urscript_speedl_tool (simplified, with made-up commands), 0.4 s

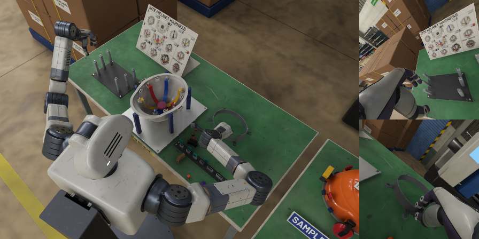R 213 1288 785, 17 97 19, 65 -26 72, 0, tips 15 42 124, 23 54 126, 7 55 125, -10 40 57, -21 41 52. L -447 1019 1124, 0 100 0, -23 0 -97, 55, tips 15 -12 125, 24 -82 126, 6 -82 125, -10 -40 66, -22 -39 59. Base. Camera 2113, 0 83 56, 100 0 0

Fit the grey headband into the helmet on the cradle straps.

right: speedl(in_tool([0.016, 0.040, -0.166, 0.01, 0.16, -0.65]), a=5)
right: rq_move(255)
right: set_thumb([0.000, 0.000, 0.000])
right: set_index([0.000, 0.000, 0.000])
right: set_middle([0.000, 0.000, 0.000])
right: set_ring([0.000, 0.000, 0.000])
right: set_little([0.000, 0.000, 0.000])
left: speedl(in_tool([0.000, 0.000, 0.000, 0.00, 0.00, 0.00]), a=5)
left: rq_move(108)
left: set_thumb([0.000, 0.000, 0.000])
left: set_index([0.000, 0.000, 0.000])
left: set_middle([0.000, 0.000, 0.000])
left: set_ring([0.000, 0.000, 0.000])
left: set_little([0.000, 0.000, 0.000])
set_base([0.000, 0.000, 0.000])
